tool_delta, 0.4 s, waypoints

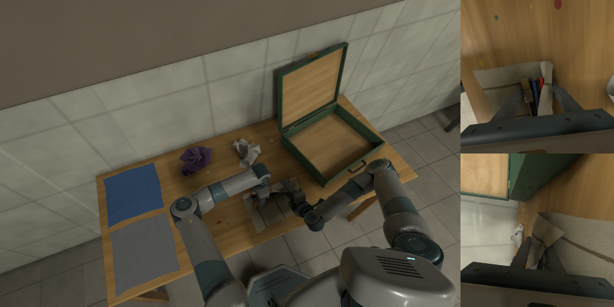R 228 1134 531, -32 42 85, 15 91 -40, 34. L 89 1152 473, 0 100 -1, -36 1 93, 78. Base. Camera 1168, -3 84 54, 100 4 0

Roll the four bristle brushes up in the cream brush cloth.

R500500500500500500495 L500503500500500500490 B500500500
